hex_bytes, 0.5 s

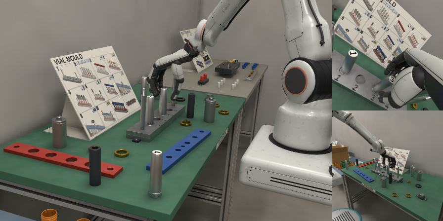R 12 366 1389, -6 100 3, -94 -6 35, 54, tips 21 29 176, 30 104 178, 5 105 178, -18 105 173, -39 107 155. Base. Camera 480, 2 30 95, 100 -5 0

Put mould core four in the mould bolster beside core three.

9AA8545788187F983A9A3800800800800800800800800800800800800800800800800800800
